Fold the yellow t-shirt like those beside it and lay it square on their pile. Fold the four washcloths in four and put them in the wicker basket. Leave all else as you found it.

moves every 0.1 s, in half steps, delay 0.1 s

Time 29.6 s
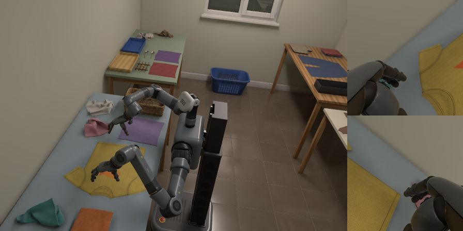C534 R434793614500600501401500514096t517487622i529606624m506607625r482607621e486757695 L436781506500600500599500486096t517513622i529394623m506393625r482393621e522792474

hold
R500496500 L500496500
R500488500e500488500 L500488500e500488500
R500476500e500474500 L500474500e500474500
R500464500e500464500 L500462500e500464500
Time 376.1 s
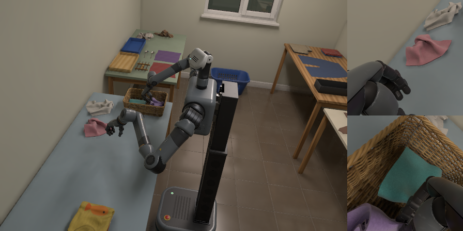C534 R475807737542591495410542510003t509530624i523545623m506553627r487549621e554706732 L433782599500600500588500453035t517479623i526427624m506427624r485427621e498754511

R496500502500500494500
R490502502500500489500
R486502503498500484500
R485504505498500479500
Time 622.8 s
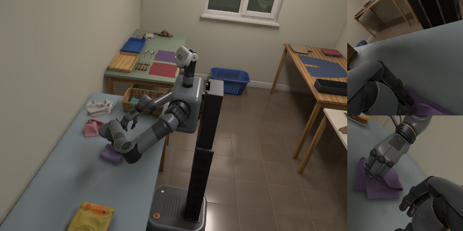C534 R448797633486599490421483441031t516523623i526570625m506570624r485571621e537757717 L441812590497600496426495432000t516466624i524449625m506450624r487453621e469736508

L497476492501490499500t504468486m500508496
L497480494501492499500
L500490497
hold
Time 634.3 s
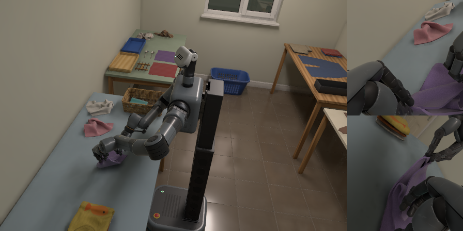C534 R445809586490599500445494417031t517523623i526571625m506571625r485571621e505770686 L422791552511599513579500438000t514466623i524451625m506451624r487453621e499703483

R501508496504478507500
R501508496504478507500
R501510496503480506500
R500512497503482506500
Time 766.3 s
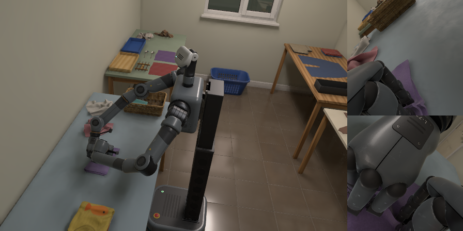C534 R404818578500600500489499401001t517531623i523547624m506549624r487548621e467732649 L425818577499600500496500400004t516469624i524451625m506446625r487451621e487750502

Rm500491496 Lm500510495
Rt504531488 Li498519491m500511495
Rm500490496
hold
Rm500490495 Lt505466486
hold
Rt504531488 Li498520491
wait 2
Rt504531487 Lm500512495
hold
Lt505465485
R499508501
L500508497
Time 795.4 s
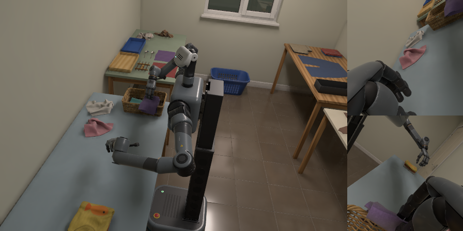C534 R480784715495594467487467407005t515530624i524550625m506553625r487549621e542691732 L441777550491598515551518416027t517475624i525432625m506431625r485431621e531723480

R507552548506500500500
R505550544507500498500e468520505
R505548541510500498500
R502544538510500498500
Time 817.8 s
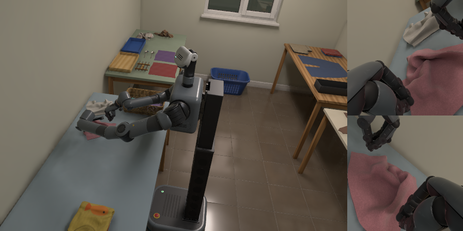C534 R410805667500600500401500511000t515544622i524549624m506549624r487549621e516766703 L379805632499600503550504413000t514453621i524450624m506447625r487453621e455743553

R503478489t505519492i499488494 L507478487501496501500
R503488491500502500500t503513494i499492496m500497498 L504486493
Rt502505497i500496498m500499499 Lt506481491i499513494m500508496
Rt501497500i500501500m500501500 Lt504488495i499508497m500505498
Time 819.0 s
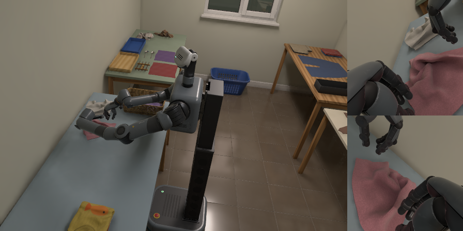C534 R409802666500600500400500502033t516522623i526571626m506571626r485570621e515764705 L379802631499600504546504411031t515478623i526430627m506430626r486432621e454742551

R496498504500474500500m500507499r499508500 L497498509500516500500t501507500i501492498m500492499r499490500
R496498504500472500500t501498500i500502499 L496498507499516501500
R496496504499472501500 L495496509499516501500
R495496506499472501500 L496496507500516500500t500499501
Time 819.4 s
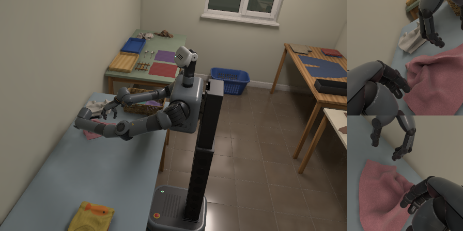C534 R408801667499600500402499482046t516515623i526578625m506577625r485577621e515761709 L378801632499600503535503406046t516485623i526423625m506423625r485423621e454740557

R495498506499474501500t501501501i500499500 L496498507500516500500t501499501
R496498504499478501500m500499500 L496498507497514500500i500501500
R497498503500482500500t500501500 L497498506499510501500t501499500
R499498501500488500500e493484513 L500498503500506500500
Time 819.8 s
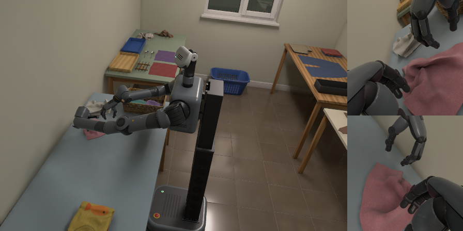C534 R407801668498600500406498465044t517516624i526577625m506577625r485578621e514757712 L377801634499600503525503403045t517484624i526423625m506423625r485423621e453737564

R500498500 L500500500
hold
R500500500
hold
R500504500 L500504500
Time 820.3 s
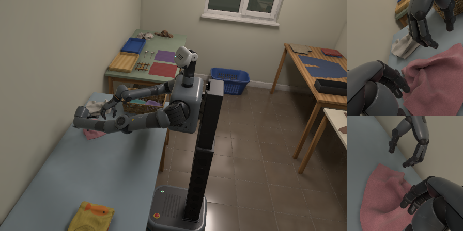C534 R407801668498600499407498463044t517516623i526577625m506577625r485578621e513756713 L377801634500600503524503403044t517483624i526423625m506423625r485423621e453737565

R500518500e501518499 L500518500e500516503
R500534500e501536499 L500534500e500534503
R500546500e501544499 L500546500e500544503
R500546500e500542500 L500546500e500542503
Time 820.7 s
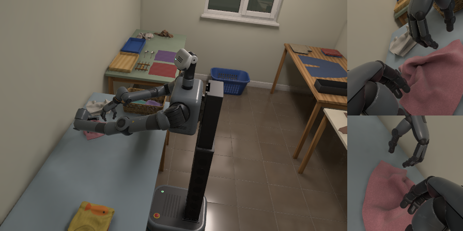C534 R407807668498600499407498463044t517516623i526577625m506577625r485578621e513762712 L378807634500600503524503403044t517483624i526423625m506423625r485423621e453743566

R501540499e500540500 L500540500e500540500
R501526499e499534501 L500526500e497534494
hold
hold
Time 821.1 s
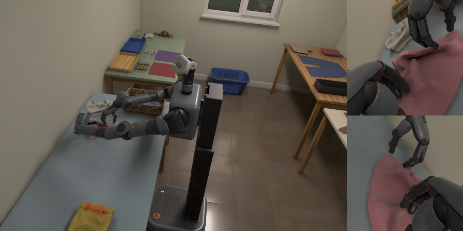C534 R407814667498600499407498463044t517516623i526577625m506577625r485578621e513769713 L377813634500600503524503403044t517483624i526423625m506423625r485423621e453750565

hold
hold
hold
hold
R500502500499500501500 L500504500
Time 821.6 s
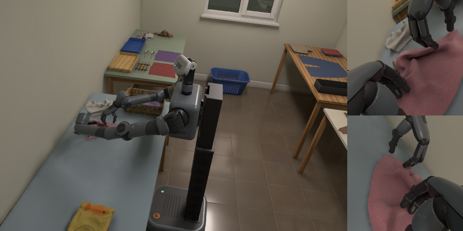C534 R407813667498600499407498463044t517516623i526577625m506577625r485578621e513769713 L377813634500600503524503403044t517483624i526423625m506423625r485423621e453749565

R501510501499500504500 L500510500
R501516501497500506500 L500514500501502501500
R500520500 L500518500
R500520500 L500520500
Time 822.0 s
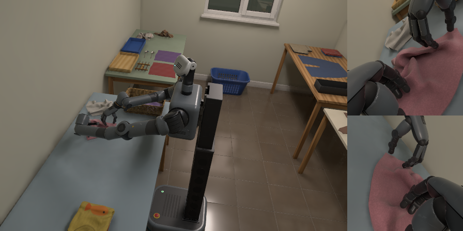C534 R407816668496600498407495463044t517516623i526577625m506577625r485578621e515770712 L377815634499600503523503403044t517483624i526423625m506423625r485423621e453750567

R500520500 L499518501
R500518500 L500516500
Ri500501500m500501500
L499508499
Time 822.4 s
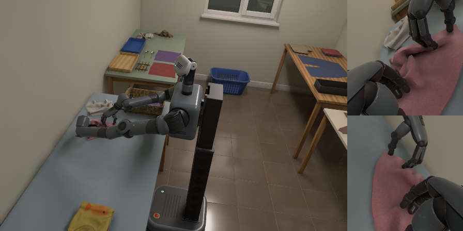C534 R407818667494600498407494463044t516516623i526576625m506576625r485578621e515770712 L377818634499600504523504403043t517483624i526423625m506423624r485423621e454749570

L499508499
R501512501m500501500 L499510499r500500499
Li500499500
Rt501501501i500501500 Li500499499
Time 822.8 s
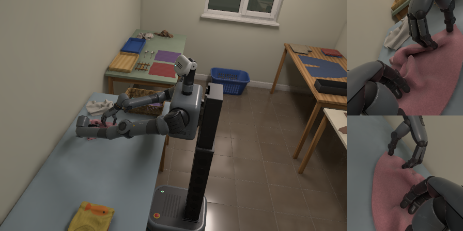C534 R407818667494600498407494463044t516516623i526577625m506577624r485578621e515770712 L377818635499600504523504403043t517483624i526423625m506423624r485423621e454749570

R500510500
hold
Rt501500500 Lr500500501
Li500499501
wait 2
Rt501505500i500496500m500496500r500495500 Lt500495499i500503500m500504500r500504500
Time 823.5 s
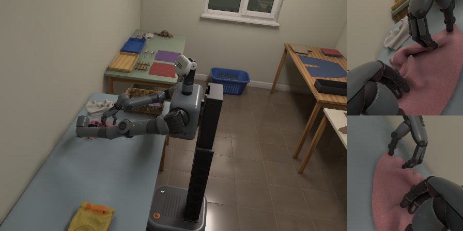C534 R407817667495600498407494463044t517517624i526577624m506577624r485578621e515770712 L377818635499600504523504403043t517483624i526423625m506423624r485423621e454749570

Rt500505500m500495500 Lt500495500i500505500r500505500
Rt500505500i500495500r501494500 Lt500495500m500505500r500505500
Rt500505500i500496500m500495500r501494500 L500508497t500496500i500505500m500505500r500505500
Rt500505500i500496500m500495500r501494500 Lt500496500i500505500r500505500
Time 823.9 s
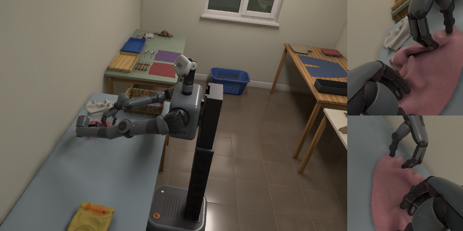C534 R407817667495600498407494463035t516521624i526573625m506572624r485570621e515770712 L377817635499600504523505403034t517478624i526427625m506427624r485429621e454749570

Rt500505500i500496500m500495500r501494500 Lt500496500i500505500m500504500r500505500
Rt500506499i500496500m500495500r501494500 Lt500496500i500505500m500504500r500505500
Rt500506499i500495500m500495500r501494499 L498510496t500496500i499506500m500504500r500505500
R500512503501500499500m500495500r501494499 Lt500496500i499506500m500504501r500505500
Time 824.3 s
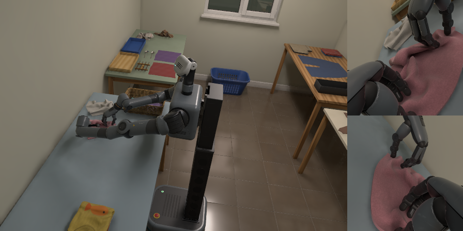C534 R407817667494600498407494463025t516527623i526570625m506567625r486563621e515770712 L377817635499600504523505403025t517473624i525432625m506432624r486435621e454749570

Rt500503500i500495500m500495500r501494500 Lt500496500i499506500m500504501r500506500
Rt500503500i500495500m500495500 Lt500496500i499507499m500505500r501506500
Rt500503500i500495500m500495500r500495500 Lt500496500i499508499m500506500r501506500
Rt500504500i500495500m500495500r501494500 Lt500495500i499507499m500505500r501506500
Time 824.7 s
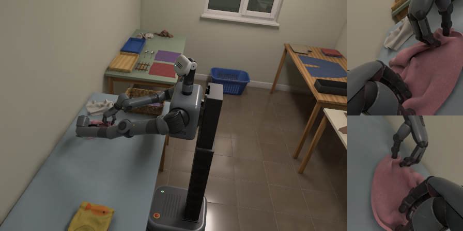C534 R407817667494600498407494463016t516530623i525565625m506561625r487556621e515771712 L377817635499600504523505403015t517469624i525438625m506437625r486442621e454749570

Rt500504500i499495500m500494500 Lt500495500i499506500m500505500r501506499
Rt500504500i499494500m500494500r500494500 L500510494t499495500i499506500m500505500r501506499
Rt500505500i499494499m500494499r500495500 Lt499494500i499507500m500505500r501506500
R503512503t500505500m500493499 Lt499493499i499508499m500506499
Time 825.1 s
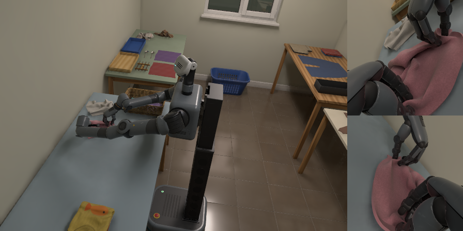C534 R407817667494600498407493463008t516534624i525561625m506556625r487549621e515770712 L377817635499600504523505403007t517465625i524442626m506441625r487449621e454749570

Rt500506500i500498499m500494499 L498510496t500492499i499506499m500506500r500504500
Rt500507500m500494500 Lt501487496i499510496m500504498r500502499
Rt500508499i500499500m500498499 Lt503475491i499517494m500507497
Rt501512496i499493498m500494497r500501500 L500510494t504465484i498523491m500510495
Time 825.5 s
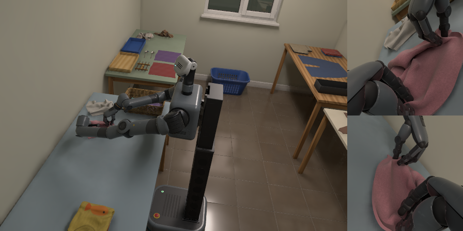C534 R407817667494600498407494463005t516536625i525561625m506554626r487548621e515770712 L377817635499600504523504403002t517463625i524445626m506444624r487452621e454749570

R501512501t503524491i499486496m500490495 Li498522491
Rt504533485i498480493m500487494
Lt505466484
Rt505531485
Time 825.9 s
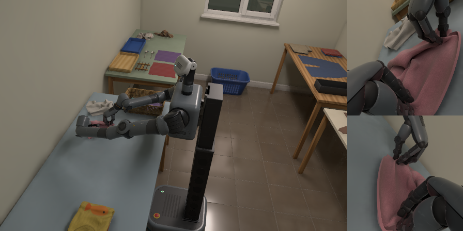C534 R407817667494600498407494463000t516539624i524556624m506555626r487549621e515771712 L377817635499600504523504403001t516463625i524447626m506445624r487452621e454749569

Rt505531485m500486494r500499500
Ri499484493 L498510496
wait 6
L498508496
hold
L498510496
hold
hold
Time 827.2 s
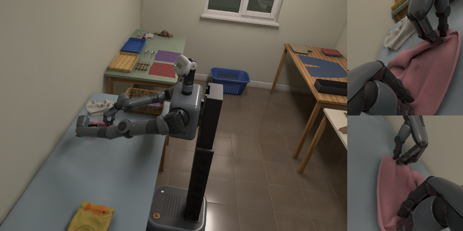C534 R407817667494600498407494463000t516539624i524556624m506554626r487548621e515771712 L377817635499600504523504403001t516463625i524447626m506445624r487452621e454749570

hold
hold
R503514503
hold
R503512503
hold
hold
L498508496
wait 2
R499506499 L501504501
R496500496 L504496504
R494492495 L506488503
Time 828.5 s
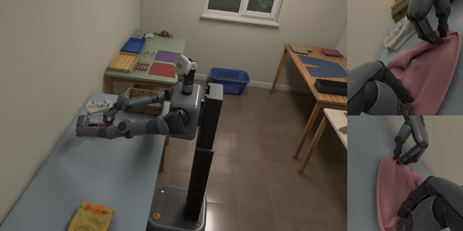C534 R407817667495600498407494463000t516539624i524556624m506554626r487548621e515770711 L378817635499600504523504403001t516463625i524447626m506445624r487452621e454750568

R497484494m500486493 L506482500
R500476494 L506476500
R501472496 L506472500
R503476497 L504476498
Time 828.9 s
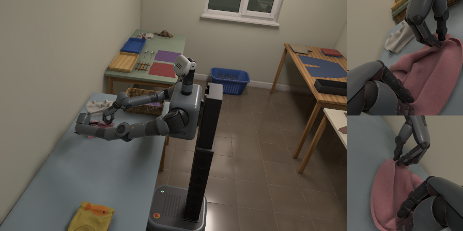C534 R406813666495600498407495463000t516539624i524555624m506554626r487548621e514769712 L379812635499600503523503403001t516463625i524447626m506445624r487452621e453750563

R503482500 L503482497
R501490499 L501490499
R500496500
hold
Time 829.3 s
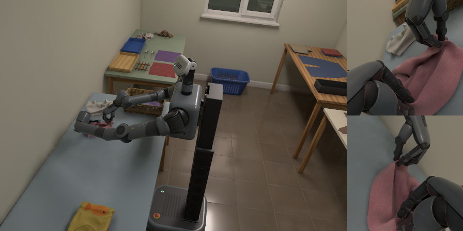C534 R407810666495600498407495463000t516539624i524555624m506554626r487548621e513769713 L379810635499600503523503403001t516463625i524447626m506445624r487452621e453750561

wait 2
R500498500
R500490500e500490500 L500490500e500490500
R500474500e500472500 L500474500e500474500
R501458499e500460500 L500458500e500460497
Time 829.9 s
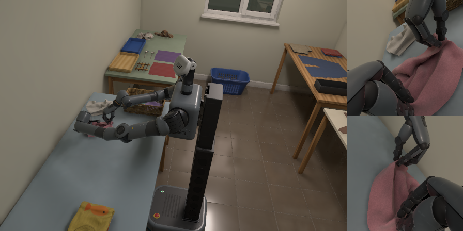C534 R406809666495600498407495463000t516539624i524555624m506554626r487548621e513766713 L379808635499600503523503403001t516463625i524447626m506445624r487452621e453748561

R501452499e500456500 L501452499e498458496
R500456500e500458500 L501454499e500460497
R500466500e501460499 L500466500e503462503
R500484500e501476499 L500484500e502476504
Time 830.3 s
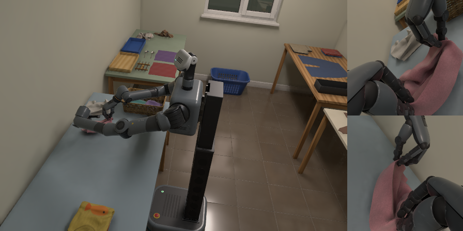C534 R407799666495600498407495463000t516539624i524555624m506554626r487548621e513757713 L379798635499600503523504403001t516463625i524447626m506445624r487452621e452739561

hold
hold
hold
hold
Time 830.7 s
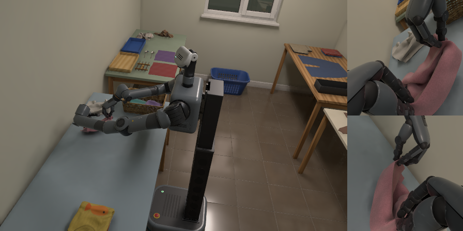C534 R407798666495600498407495463000t516539624i524555624m506554626r487548621e513756713 L379797635499600503523503403001t516463625i524447626m506445624r487452621e453738561

hold
R500488494 L503488491501496501500
R500478489 L505478483506490503500
R498470482500502500500 L508472474509488503500
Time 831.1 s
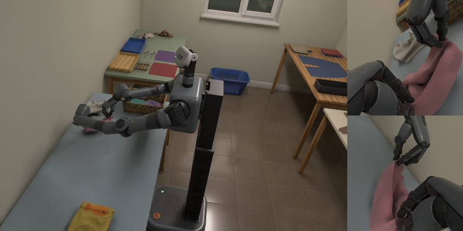C534 R407796665495600498407495463000t516539624i524555624m506554626r487548621e513756713 L379795634498600505526505404001t516463625i524447626m506445624r487452621e453739555

R498466476 L510468469509486503500
R496462475500502500500 L509464464510484504500
R496460472500502500500 L510462463513484504500
R495458468500502500500 L512460459513482504500
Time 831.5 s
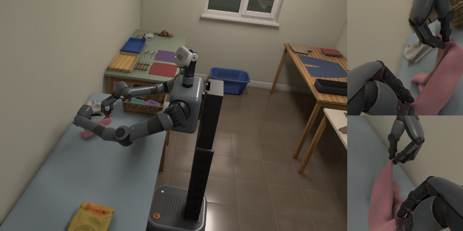C534 R406788659495600498407495465000t516539624i524555624m506554626r487548621e509755712 L381788627494599512537514408001t516463624i524447626m506444625r487452621e455742540

R495456462500502500500 L511458453513480504500
R493454458500504500500 L510458446513480504500
R493454455 L510456443513480504500
R492454451500504503500 L510456437510480504500
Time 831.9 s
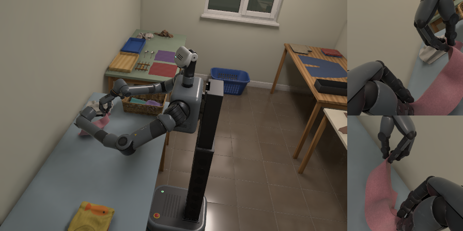C534 R404778651495600498406495467000t516539624i524555624m506554626r487548621e503754708 L384778616487597520550524417001t516463624i524447626m506444625r487452621e461742524

R490454447 L510454435509480505500
R487456441499504501500 L509456432509480505500
R483456440499504501500 L508458428509480505500
R480460437500504503500 L502460425507478504500
